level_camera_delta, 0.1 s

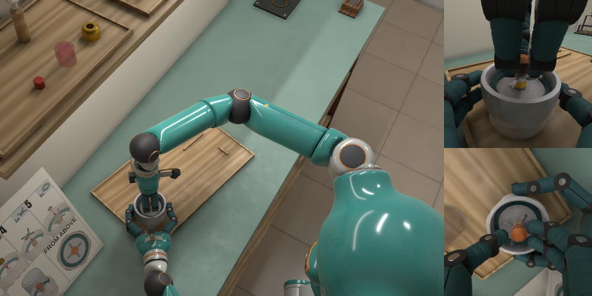R -90 1228 676, 2 100 -3, 19 -3 -98, 23, tips 0 -21 145, 12 19 146, -12 20 146. L -90 1268 666, -18 16 97, 98 -1 18, 84, tips 0 54 145, 12 -48 147, -12 -48 147. Base. Camera 1321, 7 82 57, 100 -9 0

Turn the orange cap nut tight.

R499500500500443501501t500500500i500500500m500500500 L500500500500500500485t500471498i500521498m500523498 B500500500
